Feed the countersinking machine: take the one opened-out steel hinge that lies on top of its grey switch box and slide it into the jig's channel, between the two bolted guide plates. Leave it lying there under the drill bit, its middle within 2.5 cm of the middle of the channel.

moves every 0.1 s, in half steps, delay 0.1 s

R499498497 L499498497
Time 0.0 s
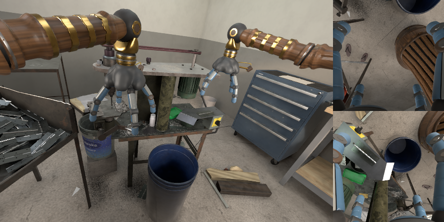C530 R577568436500600500412500452195t500390679i609500679m500609679r391500679e645504356 L470577364500600500588500548195t500610679i610500679m500390679r390500679e421514272

R499502497 L499504497
R499514497e499516504 L499516497e501516503
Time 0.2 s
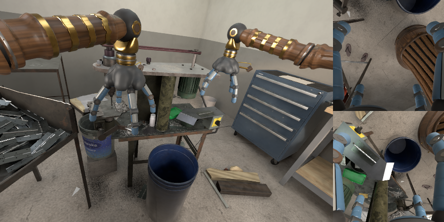C530 R577568436500600500412500452195t500390679i609500679m500609679r391500679e644504357 L470577364500600500588500548195t500610679i610500679m500390679r390500679e421514272

R499530497e499534504 L499532496e499534502
R499542497e497542503 L499544497e501544503
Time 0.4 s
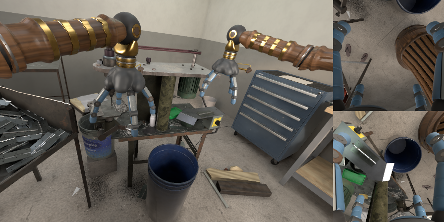C530 R577571436500600500412500452195t500390679i609500679m500609679r391500679e644505356 L470580364500600500588500548195t500610679i610500679m500390679r390500679e422515272

R501546498e497542501 L499548497e502542501
R501544498e497540501 L501546498e502540501
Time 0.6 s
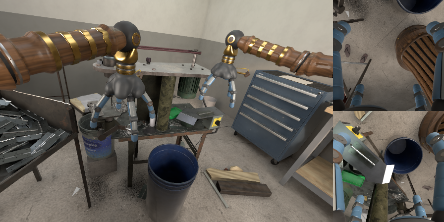C530 R577577436500600500412500452195t500390679i609500679m500609679r391500679e644510356 L470585364500600500588500548195t500610679i610500679m500390679r390500679e422520272

R499538496e497538503 L499538497e501538503
R498536495e499538504 L499534497e499538502
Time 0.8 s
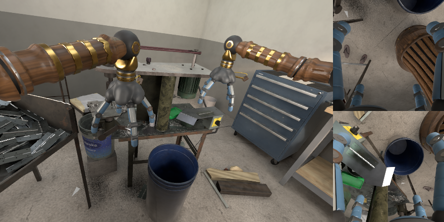C530 R577582436500600500412500452195t500390679i609500679m500609679r391500679e644515356 L470590364500600500588500548195t500610679i610500679m500390679r390500679e422525272

R499536497e499540504 L499538497e499540502
R499538497e499540504 L499540497e499540502
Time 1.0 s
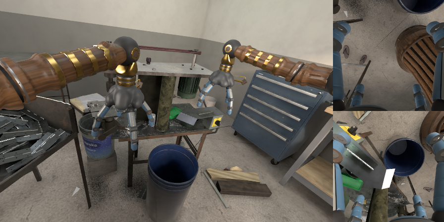C530 R577586436500600500412500452195t500390679i609500679m500609679r391500679e644519356 L470594364500600500588500548195t500610679i610500679m500390679r390500679e422529272

R499532497e498538506 L499532497e499538504
R499518497e500530506 L499518497e496532505
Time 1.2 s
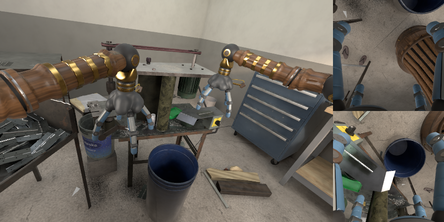C530 R577591436500600500412500452195t500390679i609500679m500609679r391500679e644524356 L470599364500600500588500548195t500610679i610500679m500390679r390500679e422534272

hold
L501500496
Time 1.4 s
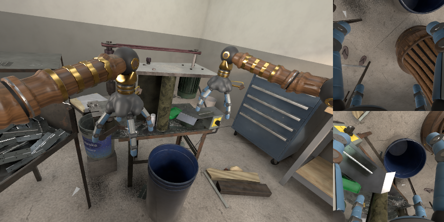C530 R577592436500600500412500452195t500390679i609500679m500609679r391500679e644527357 L470600364500600500588500548195t500610679i610500679m500390679r390500679e421537272

hold
hold
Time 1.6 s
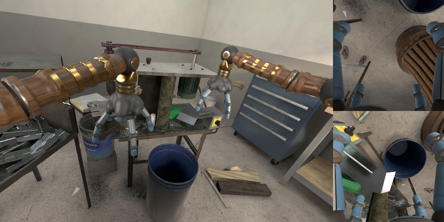C530 R577592436500600500412500452195t500390679i609500679m500609679r391500679e645528357 L470600364500600500588500548195t500610679i610500679m500390679r390500679e421538272

hold
R504506501500508500500t500505500i495500500m500495500r505500500 L479494488
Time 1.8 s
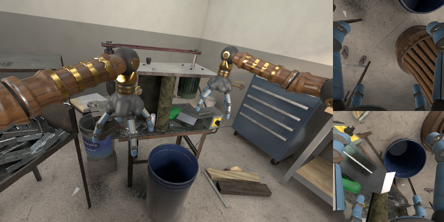C530 R577592436500600500412500452195t500390679i609500679m500609679r391500679e644528357 L470600364500600500588500548195t500610679i610500679m500390679r390500679e421538272

R509516503500516500500t500510500i490500500m500490500r510500500 L458486476
R511524506500524500500t500511500i489500500m500489500r511500500 L435478461e461482454
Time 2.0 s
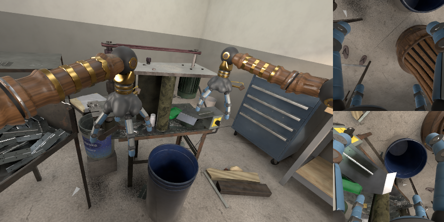C530 R578593437500600499410500456193t500393679i606500679m500606679r394500679e644528356 L467600363500600500588500548195t500610679i610500679m500390679r390500679e421537271

R510532512502532501500t500509500i489500500m500489500r511500500 L417474453e452474444
R508534518503534499500t500506500i489500500m500489500r511500500 L410472450e454472439
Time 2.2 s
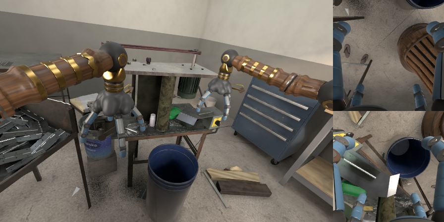C530 R579597438499600499406499466178t500401679i598500679m500598679r402500679e643530355 L459597358500600500588500548195t500610679i610500679m500390679r390500679e417536265

R507532522501534498500t500505500i489500500m500489500r511500500 L410472448e456470439
R500528528501534498500t500506500i489500500m500489500r511500500 L410472450e458468440
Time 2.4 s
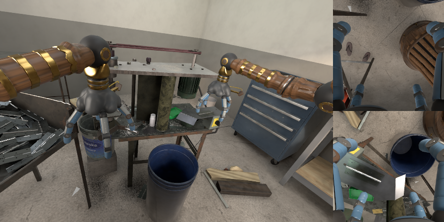C530 R580601440500600500402500479167t500405679i592500679m500592679r408500679e640532354 L449594353500600501588500548195t500610679i610500679m500390679r390500679e411533258

R497526531502536501500t500507500i489500500m500489500r511500500 L412472451e462468441
R492520533502534501500t500508500i489500500m500489500r511500500 L412472451e466466441
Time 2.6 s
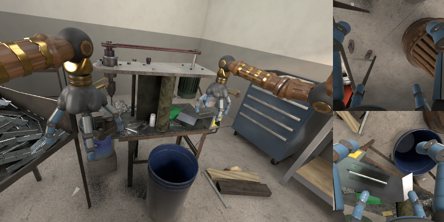C530 R580604444500600499400500492156t500409679i585500679m500585679r415500679e637533356 L439591347500600501588500548195t500610679i610500679m500390679r390500679e407529250

R490516535503534499500t500508500i489500500m500489500r511500500 L412472451e470464442
R486512533503534499500t500509500i489500500m500489500r511500500 L413474451e473464445
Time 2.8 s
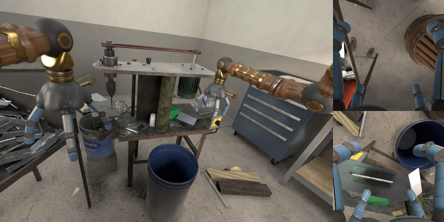C530 R579606448500600499400500506145t500414679i578500679m500578679r422500679e633534358 L429588342500600501588500548195t500610679i610500679m500390679r390500679e403525243

R483508530503530499500t500509500i489500500m500489500r511500500 L421476454e478468449
R487504523502522501500t500509500i488500500m500488500r512500500 L442480466e485476465
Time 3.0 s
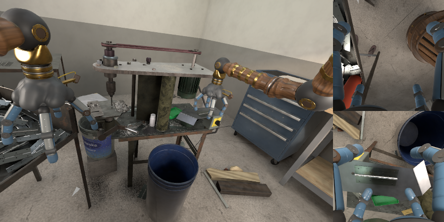C530 R577608452500600499402500519133t500420679i572500679m500572679r428500679e630534361 L420585337500600500588500548195t500610679i610500679m500390679r390500679e400521236

R493502514502514501500t500509500i490500500m500490500r510500500 L465486479
Rt500509500i495500500m500495500r505500500 L484494490
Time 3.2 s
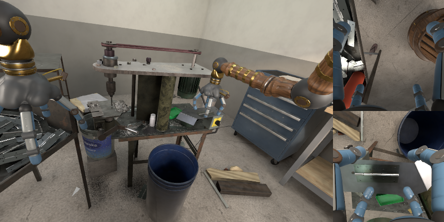C530 R576608454500600500404500527120t500425679i565500679m500565679r435500679e627534363 L414583333500600500588499548195t500610679i610500679m500390679r390500679e399518231

Rt500511500i496500500m500496500r504500500 L497498497
Rt500501499
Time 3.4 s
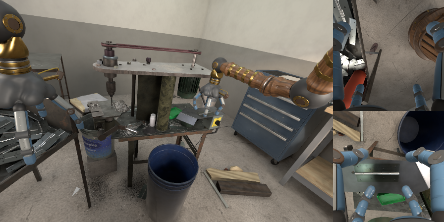C530 R576608455500600500404500528111t500431679i562500679m500562679r438500679e627534364 L413583333500600500588500548195t500610679i610500679m500390679r390500679e398517229

R501498498500500500500t500506499i487500498m500487498r513500498 L501500498
Rt500503500i499500500m500499500r501500500
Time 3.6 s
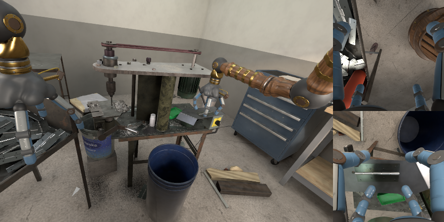C530 R576608455500600500404500528107t500434679i560500679m500560679r440500679e627534363 L413582333500600500588500548195t500610679i610500679m500390679r390500679e398517229

Rt500505500i502500500m500502500r498500500
Rt500503500
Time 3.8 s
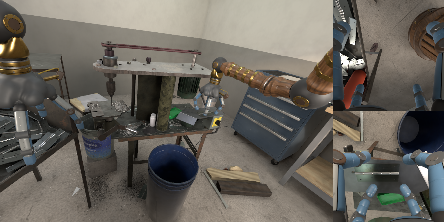C530 R575608455500600500404500528098t500438679i555500679m500555679r445500679e627534364 L413583333500600500588500548195t500610679i610500679m500390679r390500679e398517229

R503496497
hold
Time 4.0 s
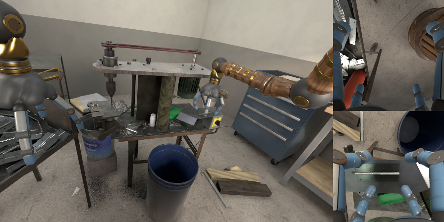C530 R576608455500600500404500528100t500439679i559500679m500559679r441500679e627534364 L413583333500600500588500548195t500610679i610500679m500390679r390500679e398517230

hold
L501498498
hold
R498500499t500505500i494500500m500494500r506500500
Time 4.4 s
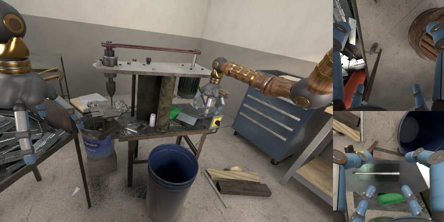C530 R576608455500600500404500528100t500440679i560500679m500560679r440500679e627534363 L413583333500600500588500548195t500610679i610500679m500390679r390500679e398517230

R497504501t500511500i489500500m500489500r511500500
R497506503t500511500i488500500m500488500r512500500
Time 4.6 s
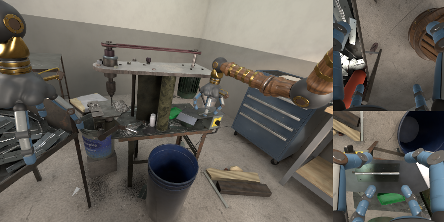C530 R575608455500600500404500528095t500442679i557500679m500557679r443500679e627534364 L413583333500600500588500548195t500610679i610500679m500390679r390500679e398517230

R494504504t500512500i488500500m500488500r512500500
R494504504t500511500i488500500m500488500r512500500
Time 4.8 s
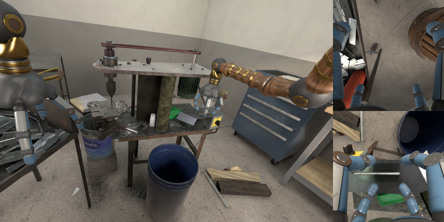C530 R575609455500600500404500528079t500450679i549500679m500549679r451500679e626534364 L413583333500600500588500548195t500610679i610500679m500390679r390500679e398517230

R494504504t500511500i488500500m500488500r512500500
R494504504t500512500i487500500m500487500r513500500
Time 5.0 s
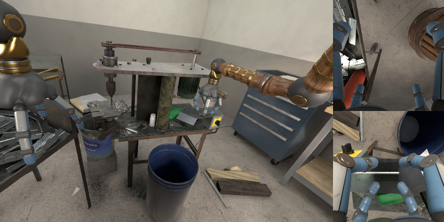C530 R574610456500600500404500528065t500458679i542500679m500542679r458500679e626533365 L413583333500600500588500548195t500610679i610500679m500390679r390500679e398517230

R497504503500502500500t500512500i487500500m500487500r513500500
R495506502t500512500i488500500m500488500r512500500
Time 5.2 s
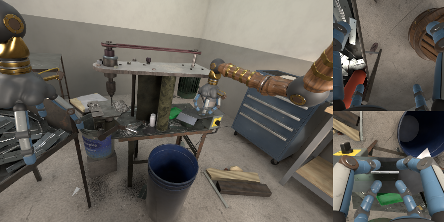C530 R574611457500600500404500528050t500465679i535500679m500535679r465500679e625533366 L413583333500600500588500548195t500610679i610500679m500390679r390500679e398517230

R494506504t500503499i494500498m500494498r506500498
R497506503t500511495i483500492m500483492r517500492
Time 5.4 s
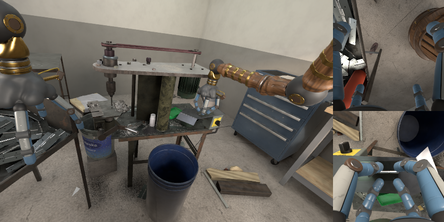C530 R573611457500600500404500529036t500472679i528500679m500528679r472500679e624533367 L413583333500600500588500548195t500610679i610500679m500390679r390500679e398517230

R497504503t500501500i498500499m500498499r502500499
R495506502t500508497i489500495m500489495r511500495
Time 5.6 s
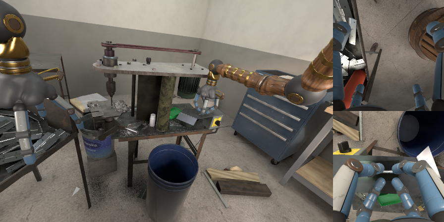C530 R573612458500600500404500529024t500476676i520500675m500520675r480500675e624533367 L413583333500600500588500548195t500610679i610500679m500390679r390500679e398517230

R497506501t500513494i482500490m500482490r518500490
R500508500t500498502i505500503m500505503r495500503
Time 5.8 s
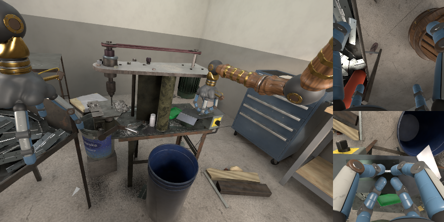C530 R572613458500600500404500529019t500479676i518500674m500518674r482500674e623533368 L413583333500600500588500548195t500610679i610500679m500390679r390500679e398517230

R500508500t500498501i503500502m500503502r497500502
R498508499t500491505i513501507m500513507r487501507
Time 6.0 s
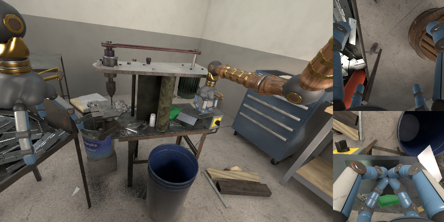C530 R572614459500600500404500529015t500481676i515500674m500515674r485500674e623533368 L413583333500600500588500548195t500610679i610500679m500390679r390500679e398517230

R501506498
R501506498r494500503
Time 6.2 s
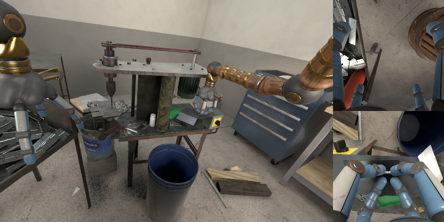C530 R572615459500600500404500529024t500477677i521500677m500521677r479500677e622533368 L413583333500600500588500548195t500610679i610500679m500390679r390500679e398517230

R501506498
R501508498t500499501
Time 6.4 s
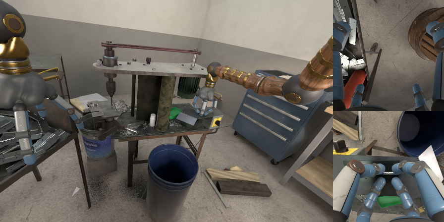C530 R572616459500600500404500529028t500476678i524500678m500523678r477500678e622533368 L413583333500600500588500548195t500610679i610500679m500390679r390500679e398517230

R501500498
Ri502500501m500502501r498500501
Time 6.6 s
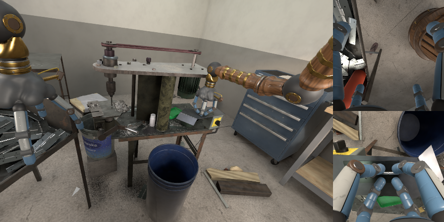C530 R572616459500600500404500529028t500476678i524500678m500524678r476500678e622533368 L413583333500600500588500548195t500610679i610500679m500390679r390500679e398517230

Rt500498501i501500501
hold
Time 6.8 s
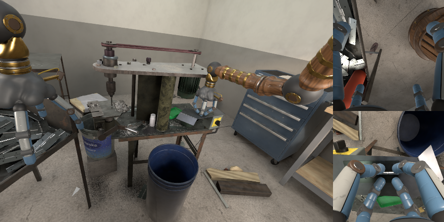C530 R572615459500600500404500529029t500476679i524500679m500524678r476500678e622533368 L413583333500600500588500548195t500610679i610500679m500390679r390500679e398517230

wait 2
Rt500500501i499500500m500500501r500500501
Rt500504500i495500500m500496500r504500500
Rt500505500m500495500r505500500
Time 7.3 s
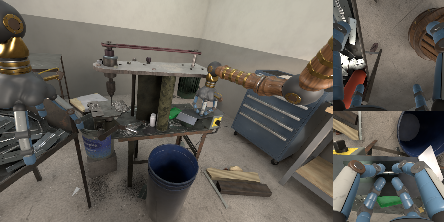C530 R572615459500600500404500529029t500476679i524500679m500524679r476500679e622533368 L413583333500600500588500548195t500610679i610500679m500390679r390500679e398517230

Rt500506500i495500500m500494500r506500500
Rt500505500i495500500m500495500r505500500
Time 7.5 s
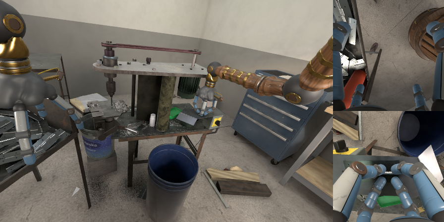C530 R572615459500600500404500529022t500480679i520500679m500521679r479500679e622533368 L413583333500600500588500548195t500610679i610500679m500390679r390500679e398517230

Rt500505500i495500500m500495500r505500500
Rt500505500i495500500m500495500r505500500
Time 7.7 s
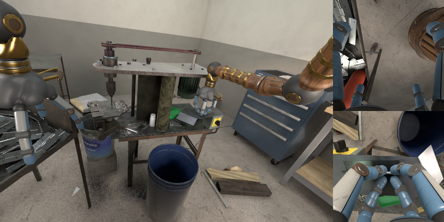C530 R572615459500600500404500529016t500483679i518500679m500518679r482500679e622533368 L413583333500600500588500548195t500610679i610500679m500390679r390500679e398517230

Rt500505500i495500500m500495500r505500500
Rt500505500i495500500m500495500r505500500
